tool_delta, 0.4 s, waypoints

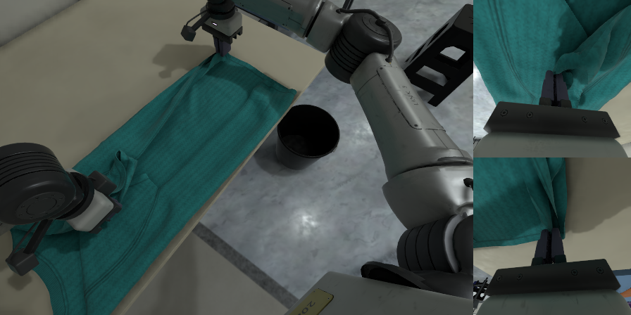R -38 433 529, 0 100 0, -79 0 61, 4. L -248 421 75, 0 100 0, -79 0 61, 2. Base. Head -37 66. Camera 464, 0 92 40, 100 0 0

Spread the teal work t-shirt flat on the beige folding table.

R500499502500500500512 L500498506500500500517 B500500500
